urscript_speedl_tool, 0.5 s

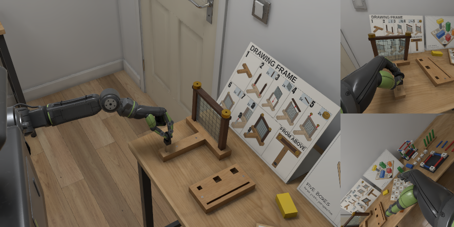R 163 702 338, 17 36 92, 92 26 -28, 96, tips 15 -12 123, 21 106 124, 4 106 125, -13 107 122, -28 104 102. L -19 953 932, 46 76 -45, -81 16 -57, 0, tips 19 -44 122, 23 -54 125, 8 -53 125, -10 -43 56, -22 -42 50. Base. Camera 1052, -1 68 74, 100 1 0

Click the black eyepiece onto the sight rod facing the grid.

speedl(in_tool([0.000, 0.002, 0.002, 0.00, 0.00, 0.00]), a=5) # right
rq_move(0) # right
set_thumb([0.000, 0.000, 0.000]) # right
set_index([0.000, 0.000, 0.000]) # right
set_middle([0.000, 0.000, 0.000]) # right
set_ring([0.000, 0.000, 0.000]) # right
set_little([0.000, 0.000, 0.000]) # right
speedl(in_tool([0.021, -0.007, -0.024, 0.00, 0.00, 0.00]), a=5) # left
rq_move(255) # left
set_thumb([-0.001, 0.013, 0.009]) # left
set_index([0.001, -0.008, 0.005]) # left
set_middle([0.002, -0.007, 0.005]) # left
set_ring([0.000, 0.000, 0.000]) # left
set_little([0.000, 0.000, 0.000]) # left
set_base([0.000, 0.000, 0.000])
